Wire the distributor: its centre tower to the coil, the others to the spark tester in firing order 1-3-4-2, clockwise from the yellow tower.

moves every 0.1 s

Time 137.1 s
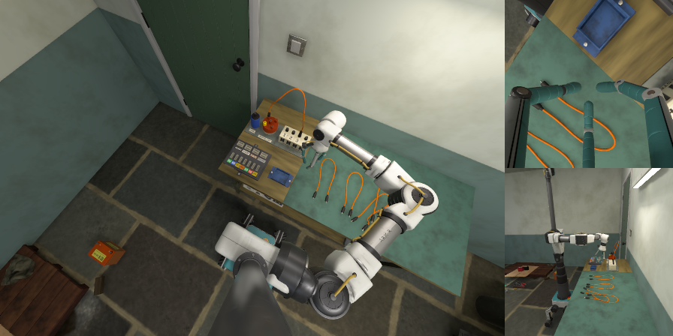C569 R573734344489597476528526593026t500481700i516510699m483509699e622650281

R551522458478503506500
R551523459479504506500
R549524460479504506500e507518489
R545527463479503506500e501520497
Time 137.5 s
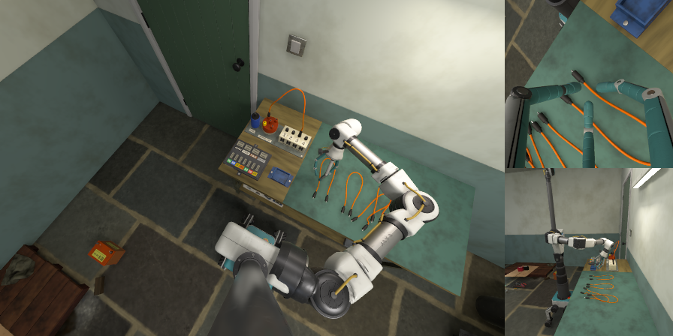C569 R589741330481587455529548583026t500481700i516510699m483509699e625656275

R539531466479503506500e496523503
R532534471480503506500e490528511
R525535476481503505500e484527518
R518530482484502504500e482521519
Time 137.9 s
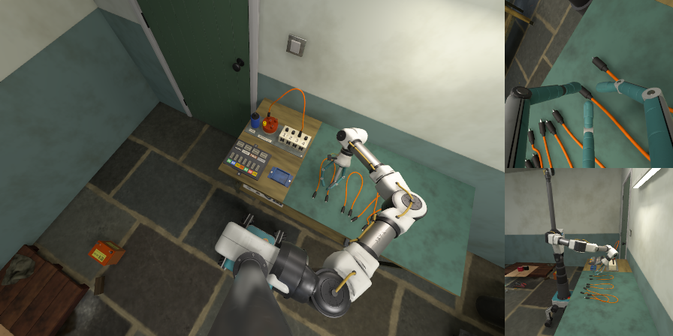C569 R598750320474576440527566570026t500481700i516510699m483509699e623663277

R511523487489501502500e484514518
R506513493494501501500
R502505496
hold
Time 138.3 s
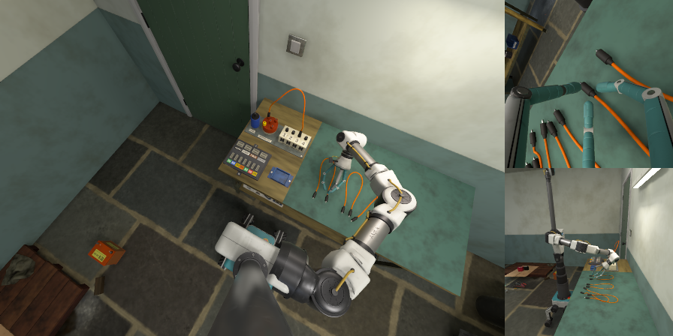C569 R601755316471568433527573563026t500481700i516510699m483509699e620666281

hold
hold
R499501498500499500500
R499503495500497500500
R500507492500496500500
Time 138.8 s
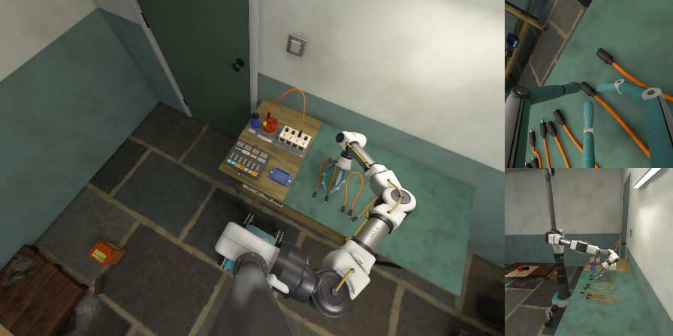C569 R602756316472568432526573563026t500481700i516510699m483509699e620667281

R500510489500494500500
R500512489499495500500
R499513490499496500500
R498513493
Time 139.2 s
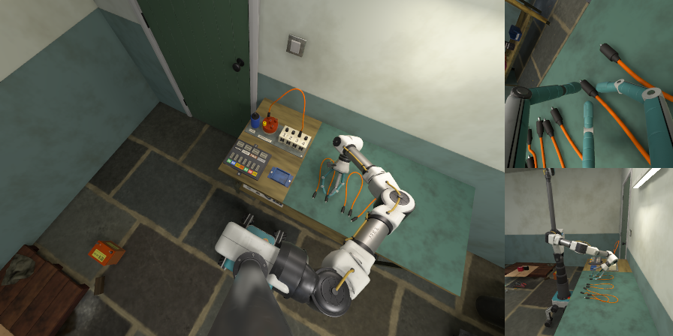C569 R602760312476568430522574564026t500481700i516510699m483509699e620669280

R498512496
R498509497
R498507498
hold
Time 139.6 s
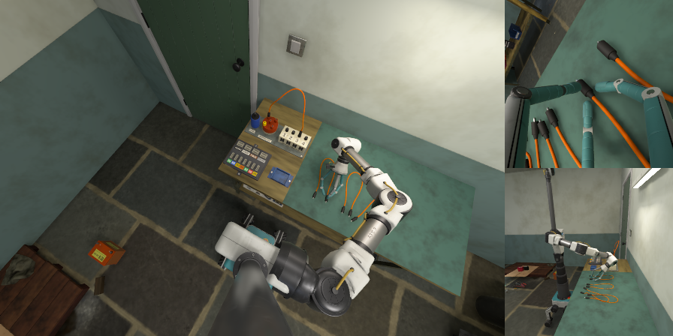C569 R602763312476568430522574564024t500481700i516507699m483507699e619671280

Ri501502501m500502501
Rm500504501
Ri502504502m500505501
Ri502505502m500506501
Ri502506502
Ri482492494m518493494
hold
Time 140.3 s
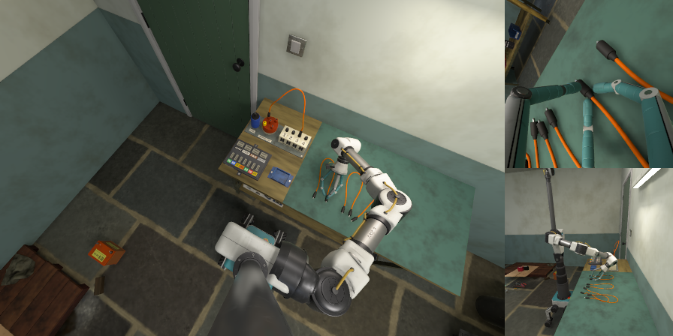C569 R602764312476568430522574564014t500481700i509504697m491504697e619671281

Ri486493495m513494495
Ri488498496m512498496
hold
R499498500
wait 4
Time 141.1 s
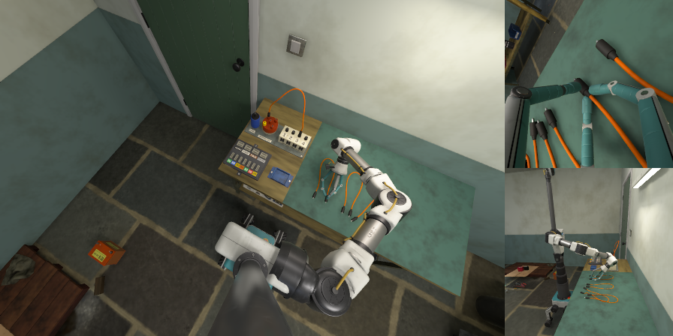C569 R602764312476568430522574564013t500480700i508502697m491502696e619671280

Ri482493492m518493492
hold
Ri482494493m518494493
Ri483497493m517497493
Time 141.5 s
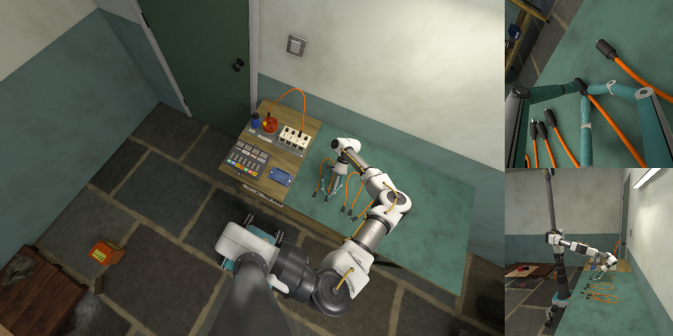C569 R602764312476568430522574564012t500479700i508500696m491500696e619671280

hold
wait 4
R499495500503498499500
R499490500506497499500
R499481500511494499500
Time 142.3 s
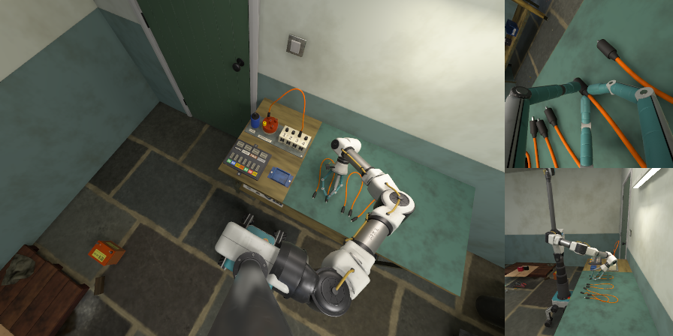C569 R602763312478570432521571567012t500479700i508500696m491500696e620670279

R498473501515492500500e523471475
R497463502519490500500
R496455504521489500500
R494449506522489500500
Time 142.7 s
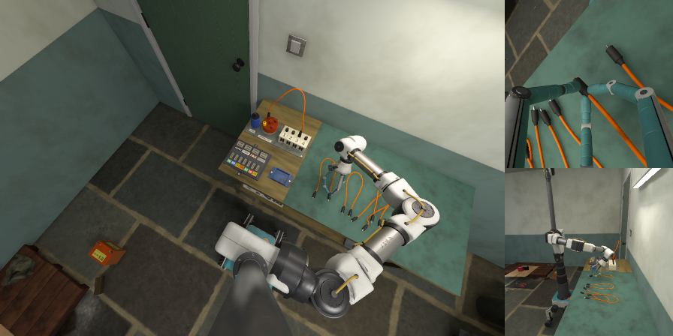C569 R602754313484581444514558580012t500479700i508500696m491500696e628660270

R493446507523488500500
R492444508523488500500e519467462
R492443508522488500500
R492443509522488501500
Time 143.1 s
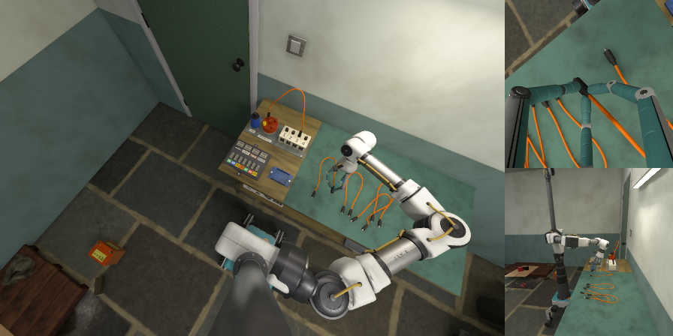C569 R601738318490593464503536593012t500479700i508500696m491500696e635649258

R491444510522488501500
R489446512522488500500
R486448514522488500500
R483450517522488500500e506485474
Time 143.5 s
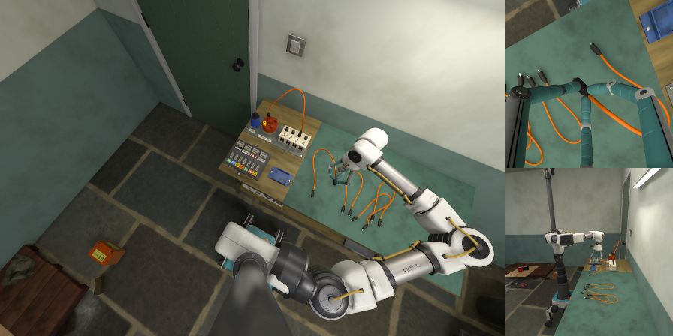C569 R598721323494599487490512599012t500479700i508500696m491500696e638642248

R480453519523488500500e504486478
R478455521523488500500
R476459522523489500500
R474469525522490501500
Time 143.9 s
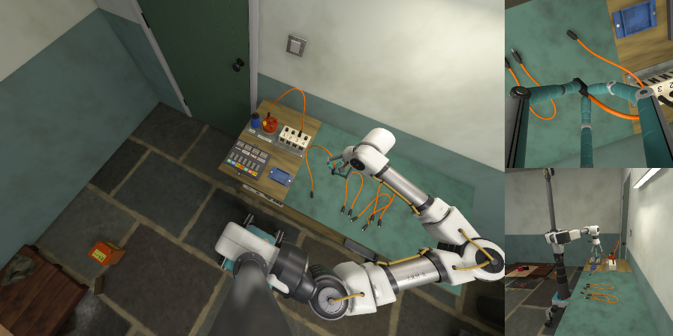C569 R591706333494599514476485596012t500479700i508500696m491500696e639638243

R471482529521491502500
R466501533519493504500
R462517537518494505500
R459529540517496506500
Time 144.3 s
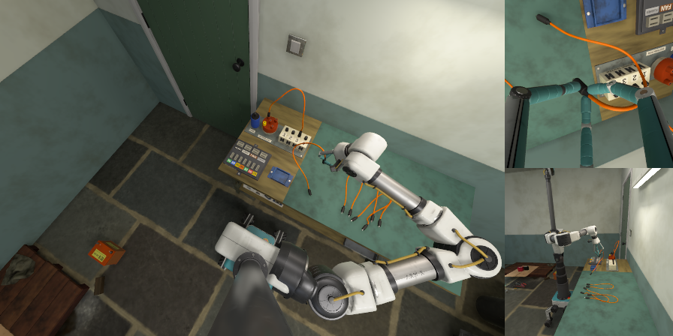C569 R581706345488594533469465588012t500479700i508500696m491500696e639641244

R458534542517497506500e497530519
R461535543517498506500
R468534545516500506500
R481530549513503507500
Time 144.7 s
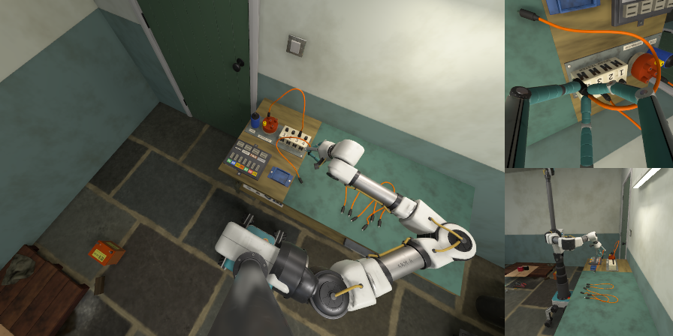C569 R569717360482585549471448580012t500479700i508500696m491500696e638651251

R494525552510507507500
R505521555508509507500
R511518555506511506500e489523522
R514516551505510505500e489518521
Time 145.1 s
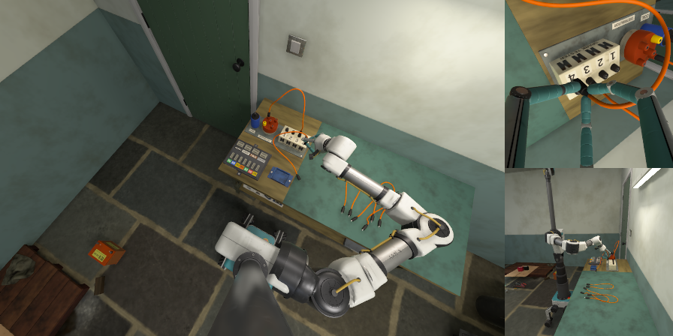C569 R570723375481580556481441578012t500479700i508500696m491500696e634661259

R514514545504508504500e490513519
R512512534503505503500
R510509525
R507506517
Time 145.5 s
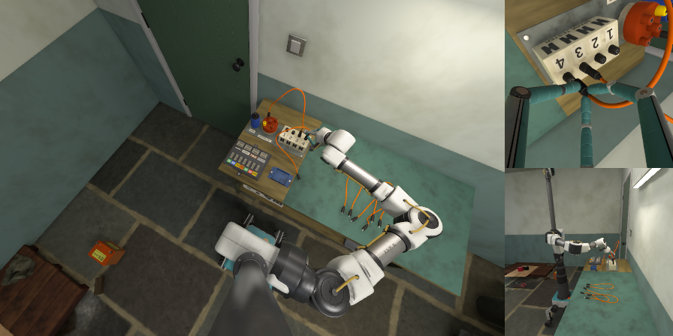C569 R575727389482578560489438577012t500479700i508500696m491500696e631664264

R505504511
R502502506
hold
hold
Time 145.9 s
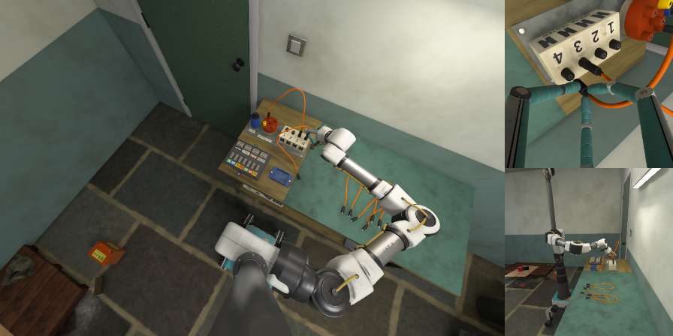C569 R576728391482577561489437577012t500479700i508500696m491500696e630664266

hold
R498503500500501499500
R498506500499501498500
R498509500
R498508500
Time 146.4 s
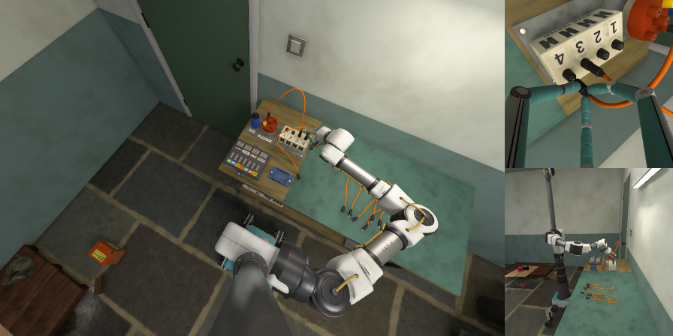C569 R576730391483578560489438577012t500479700i508500696m491500696e630665266

R499506499
hold
R499501499
hold
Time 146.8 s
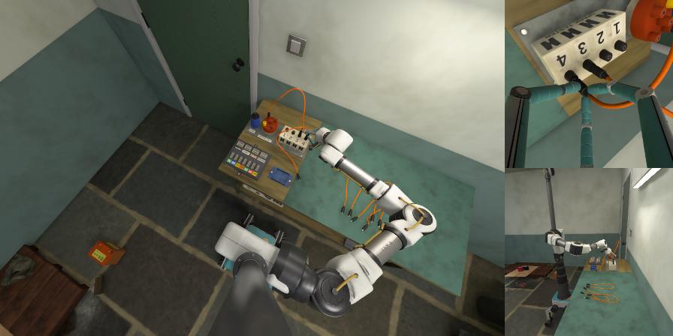C569 R576731391483578560489438578012t500479700i508500696m491500696e630666267

hold
R499505498
R500511497
R500516496
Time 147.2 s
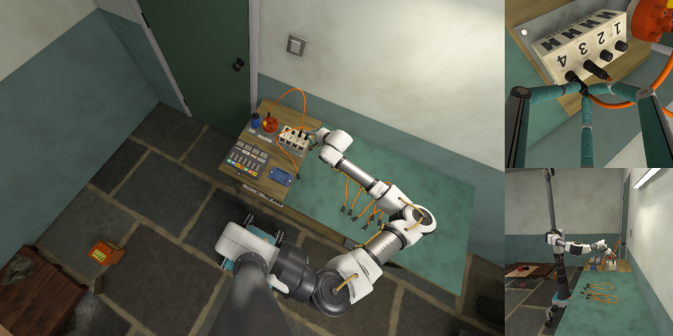C569 R576732391483578560489438577012t500480700i509500696m492501695e630667267

R501519495
R501517496m515494494
Ri480493492m514491494
Rm513489494
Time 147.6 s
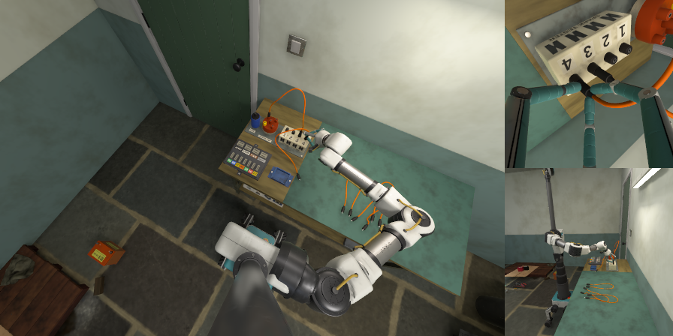C569 R577734391483577561489437577013t500480700i510503696m493505695e631669266

hold
hold
hold
R499508499
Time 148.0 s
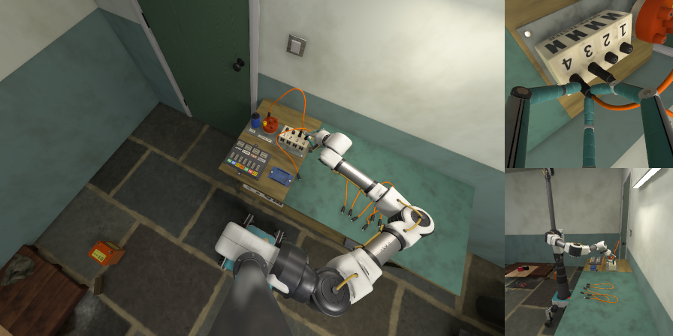C569 R577735391483577561489437577013t500480700i510503696m493504695e631669266

R498505501
R498499502
R497494504
R498494503
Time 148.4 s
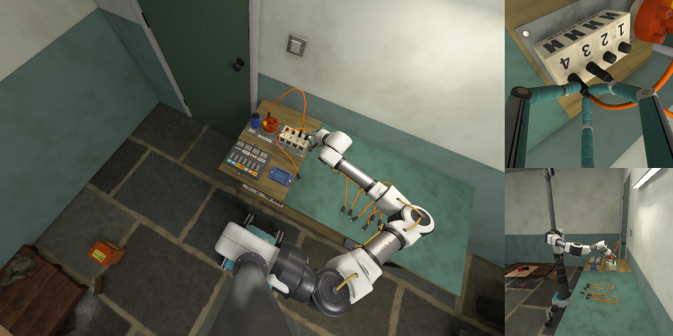C569 R576734391483578560489438577012t500480700i508500695m491501695e630668266

R498495502
hold
Ri482497493
Rm516496494
Rt500503499
